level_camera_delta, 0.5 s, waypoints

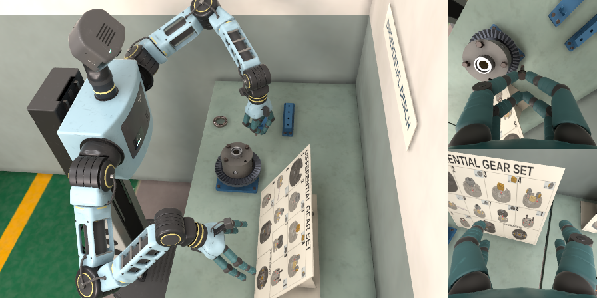R -35 963 506, 71 70 9, 12 0 -99, 112, tips 18 -66 131, 19 65 131, -19 65 132, -19 -66 131. L 34 1019 983, 1 100 1, 81 -2 59, 7, tips 19 11 130, 19 -12 130, -19 -5 128, -19 6 128. Base. Camera 1223, -6 75 66, 100 8 0

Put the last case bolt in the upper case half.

R500500499500500500499t500500500i500500500m500500500r500500500 L463502416499446501493t500487493i500523488m500516491r500484492 B500500500
